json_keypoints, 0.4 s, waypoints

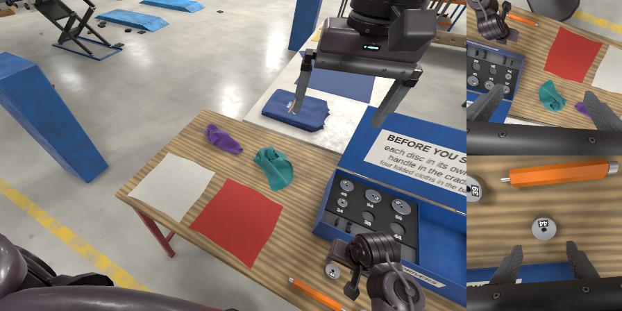R 383 -225 84, 13 -2 -99, 20 98 0, 59. L 441 -54 550, 0 0 -100, 0 100 0, 110. Base. Head 17 49. Camera 128 22 759, 63 20 -75, 30 -96 0
{"right": {"points": [368.0, -222.6, 203.1, 375.2, -264.4, 84.0, 391.0, -186.5, 84.1]}, "left": {"points": [441.0, -53.9, 670.0, 440.7, 11.2, 550.1, 440.7, -118.8, 549.9]}, "base": [0.0, 0.0, 0.000], "head": [0.300, 0.851]}

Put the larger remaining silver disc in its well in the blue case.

{"right": {"points": [379.5, -224.3, 141.9, 371.9, -263.6, 22.0, 387.8, -185.7, 21.9]}, "left": {"points": [441.0, -53.7, 669.9, 440.7, 11.4, 550.0, 440.8, -118.6, 549.9]}}
